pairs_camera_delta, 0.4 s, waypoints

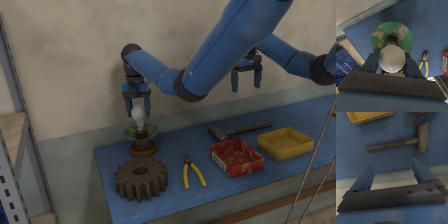R 314 -101 1174, 7 91 40, -93 20 -30, 94. L -108 6 1092, 7 92 40, 98 2 -22, 58. Base. Camera 595, -7 -91 -40

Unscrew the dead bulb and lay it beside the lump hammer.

R: position x=+0 y=+0 z=+0 | L: position x=-1 y=-11 z=-4 rotation rx=-0.1 ry=+0.2 rz=+0.0 grip=-6 | base forward=+0 left=+0 turn_left=+0.0
